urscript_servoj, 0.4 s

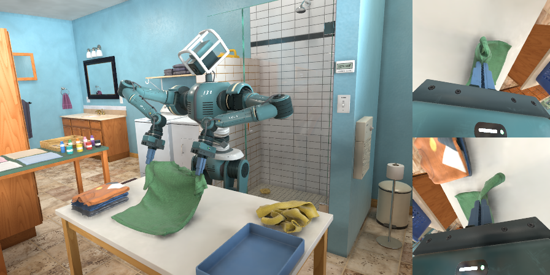R joints 109 23 -125 120 64 -61 15, 432 -75 1010, 42 2 -91, -91 -2 -42, 2. L joints 89 64 -104 129 55 -70 -17, 430 240 1009, 42 1 -91, 91 1 42, 3. Torso joints 496. Base. Camera 1258 973 1382, -76 -62 -20, -63 78 -5
servoj([1.9059, 0.3982, -2.1782, 2.0987, 1.1171, -1.0654, 0.2604]) # right
rq_move(249) # right
servoj([1.5463, 1.1126, -1.8231, 2.2442, 0.9594, -1.2142, -0.2897]) # left
rq_move(248) # left
set_torso([0.496])
set_base([0.000, 0.000, 0.0000])

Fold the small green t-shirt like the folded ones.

servoj([1.8126, 0.3803, -2.2052, 2.1714, 1.0508, -1.0876, 0.3668]) # right
rq_move(255) # right
servoj([1.4628, 1.1421, -1.8862, 2.3188, 0.8882, -1.2091, -0.2230]) # left
rq_move(255) # left
